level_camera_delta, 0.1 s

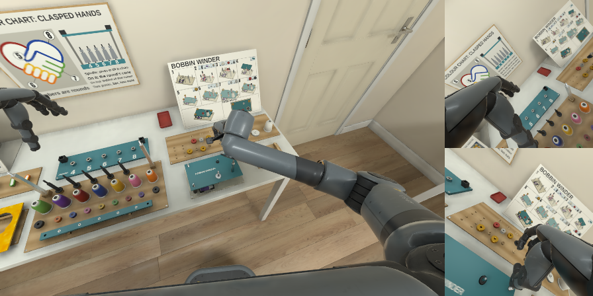R -3 549 458, 0 100 1, -32 -1 95, 16, tips 17 24 108, 26 68 109, 6 44 75, -13 40 67. L -435 321 318, -1 100 0, 9 0 -100, 96, tips 17 13 122, 29 -106 123, 6 -107 125, -18 -107 121. Base. Head -5 52. Camera 645, 0 79 62, 100 0 0

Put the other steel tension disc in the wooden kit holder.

R496489447499500500501i500500500m500500500r500500500 L500500500500500500500 E499500
